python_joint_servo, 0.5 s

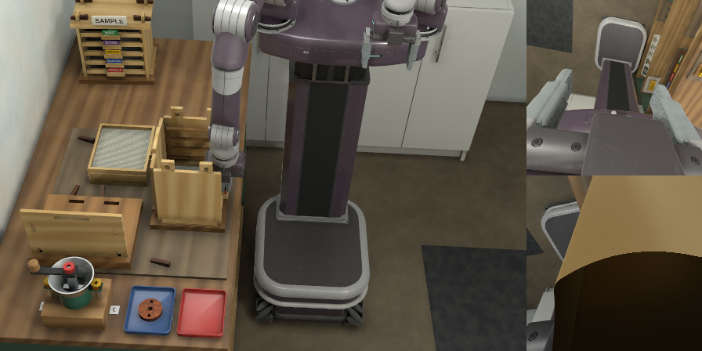R joints 15 53 32 85 -8 19 -8, 375 -286 73, -17 0 -98, -1 -100 0, 3. L joints -26 -9 10 132 0 47 26, 274 86 413, 0 0 -100, 0 -100 0, 94. Torso joints 908. Base. Camera 1657 -195 1457, -69 0 -72, -3 100 3
right.servo_j([0.268, 0.926, 0.564, 1.490, -0.134, 0.333, -0.132])
right.gripper.move(0.003)
left.servo_j([-0.446, -0.155, 0.181, 2.297, 0.000, 0.820, 0.445])
left.gripper.move(0.094)
torso.move(0.908)
base.move(0.000, 0.000, 0.000)

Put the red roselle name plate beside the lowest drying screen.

right.servo_j([0.270, 0.927, 0.564, 1.489, -0.130, 0.334, -0.139])
right.gripper.move(0.018)
